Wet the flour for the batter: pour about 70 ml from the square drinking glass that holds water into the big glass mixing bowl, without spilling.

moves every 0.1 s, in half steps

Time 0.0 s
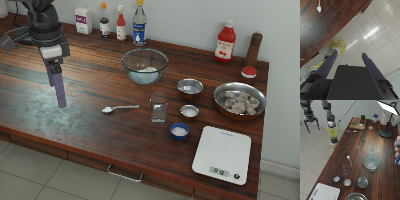C538 R450620403500600500544500410080e379559419

hold
R504504508
R511512517
R522522533500502498500
R531532550502502494500
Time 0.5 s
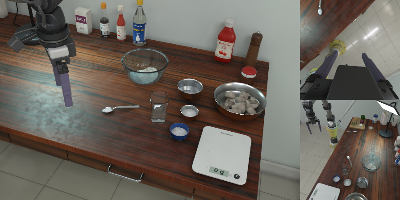C538 R453623409501600500544499410080e380560421

R537540564503504490500
R542546574505506486500
R544548580505508480500
R544548580507510476500
R544548580509510474500
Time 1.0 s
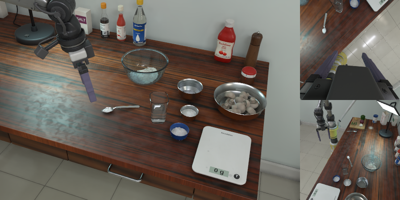C538 R465636430519598504537497407080e382561427

R544550580509512472500
R542548576508512470500
R542546574510512467500
R542546570510512467500
R541544566508512468500
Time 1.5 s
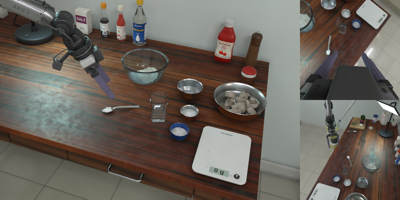C538 R477650450547588508524496403080e382563435

R541542560508512470500
R539540552509512474500
R537540548507510476500
R536538546507508478500e511556523
R538538542507508480500e505576520
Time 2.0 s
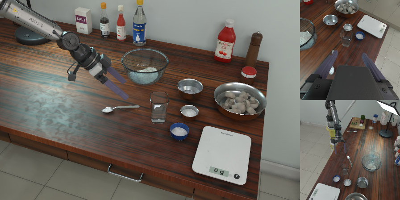C538 R488661465567574508514498401080e387573442

R540540536507508480500e507584518
R546548532505508484500e515588517
R547550528503506488500e523586517
R539538516e525560511
R526524507
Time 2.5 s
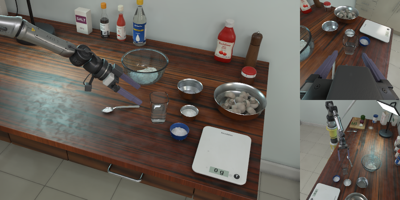C538 R499672472575566507510500400080e392594447

R514512499
hold
hold
R502502500
R508510502
R518518501
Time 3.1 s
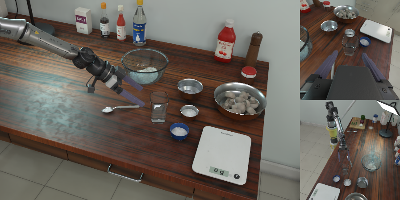C538 R501674472575566507509500400080e394597447

R532532502
R544542504
R548548504500502500500
R552548503
R552546503
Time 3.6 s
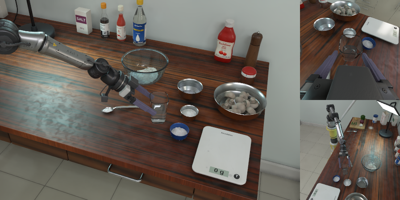C538 R513686473575566506508500400080e405608450

R546542504
R536530504
R524522503
R514510501
hold
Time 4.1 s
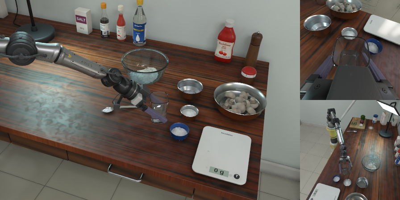C538 R521694474575566506509500400080e414617451

hold
R500500500500500500465
hold
hold
hold
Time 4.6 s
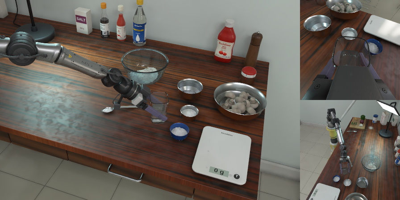C538 R522694474575566506509500400062e414617451

hold
hold
R498486500
R498470500
R502444504
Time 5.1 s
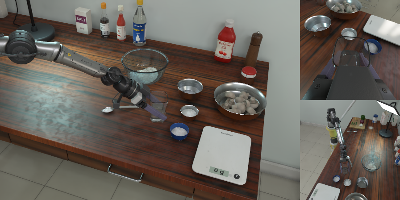C538 R521691474575566506508500400062e413614451

R500430506
R499416514
R497406524
R492412540
R491424555496496502500
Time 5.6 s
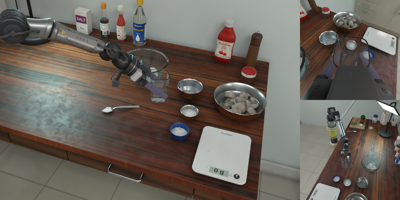C538 R520669479575566506508500400062e410599454

R491446561486488507500
R493470556478482509500
R495488552476478509500
R494492546476476509500
R492496542476476509500
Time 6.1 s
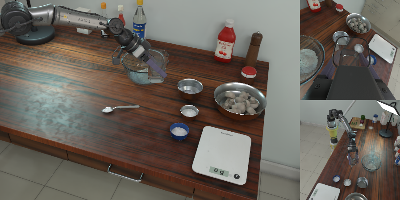C538 R518661494568573505526483405062e411598462

R492498540478476507500
R492500538478474505500
R492502538478474503500
R492502538478474501500
R490502539478474501500
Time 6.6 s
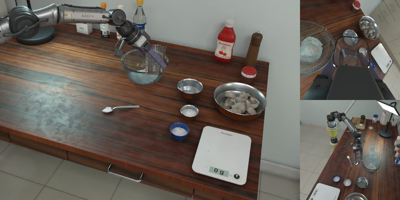C538 R516662505563577505549465420062e412604468

R488504541478474501500
R488506541480474499500
R488506539482476499500
R488506537484480499500
R490504533490488499500
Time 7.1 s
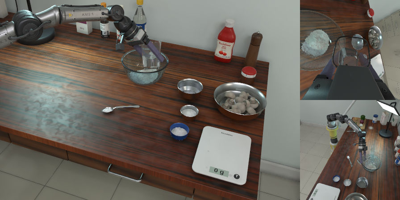C538 R513664516562578505565452441062e412610475

R493502528494494498500
R497502514
R498500504500498500500
hold
R500498500
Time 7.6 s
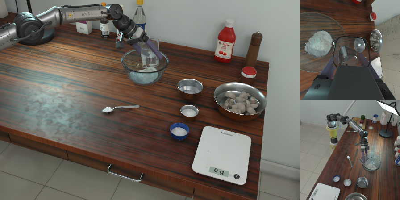C538 R512664520563578505567450445062e411613477

hold
hold
hold
R500498500496494498500
R502498502490488497500
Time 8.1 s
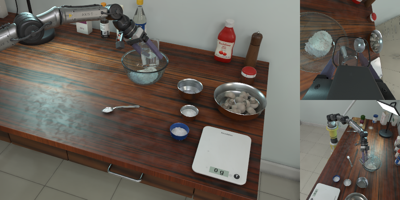C538 R512664520563578505567449447062e411613477

R502500502484482497500
R502500504482478495500
R504498504482476493500
R502500504480476493500
R502502504480478493500
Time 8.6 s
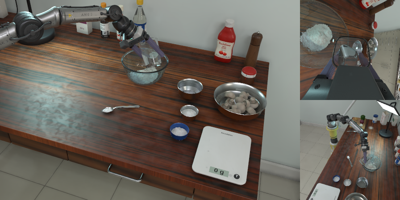C538 R513665521566575505573438471062e411612477

R502502504482478491500
R502500502484482491500
R502500502486486493500
R504502504488488493500
R504502504490490493500
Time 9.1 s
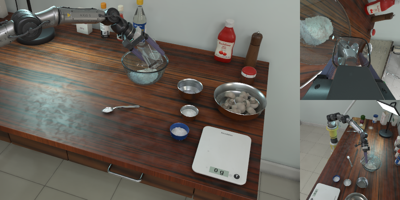C538 R514666522571571505571430493062e410611478

R504500504492490494500
R504498504492490494500
R504500502492492494500
R504500504492492492500
R504500504492492492500
